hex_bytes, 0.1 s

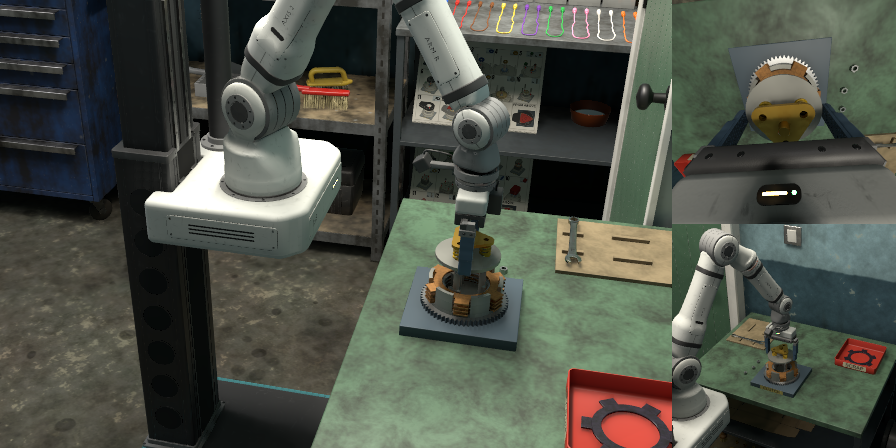R 222 767 1285, -1 100 0, 23 0 97, 107. Base. Camera 890, 0 49 87, 100 -1 0

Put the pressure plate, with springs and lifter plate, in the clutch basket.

7FF8008138008008001E1800800800
